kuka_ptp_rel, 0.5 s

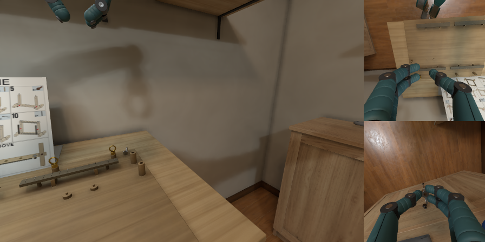R joints 67 96 -78 50 117 -76 -48, 383 -719 127, 5 2 -100, 96 28 5, 6, tips 0 -13 145, 12 9 146, -12 11 146. L joints 115 59 -70 90 111 -105 -5, 467 151 357, -1 1 -100, -41 91 1, 18, tips 0 18 145, 12 -17 146, -12 -17 147. Torso joints 468. Base. Head 0 15. Camera 202 -1 266, 96 0 -27, 0 -100 0

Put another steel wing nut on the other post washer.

R: PTP_REL {A1 0.08, A2 0.09, A3 0.00, A4 0.28, A5 -0.12, A6 0.02, A7 0.22}
R: GRIP(0.0)
L: PTP_REL {A1 -0.07, A2 0.10, A3 0.01, A4 -0.02, A5 -0.02, A6 0.02, A7 -0.13}
L: GRIP(17.9)
SET_base({forward 29.8, left -42.1, turn_left -9.74})
